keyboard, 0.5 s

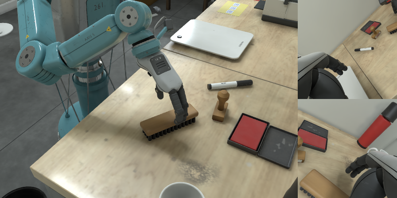R 45 460 501, 9 99 5, 47 0 -88, 79, tips 15 0 124, 21 93 125, 4 94 125. L 34 319 899, 0 100 0, -85 0 53, 96, tips 15 12 123, 21 -106 124, 4 -106 125. Camera 536, -1 66 75, 100 1 0

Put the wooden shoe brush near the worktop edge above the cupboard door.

R> d1 f42 w3 e1 x16 thumb 0 8 0 index 0 -9 0 middle 0 -9 0
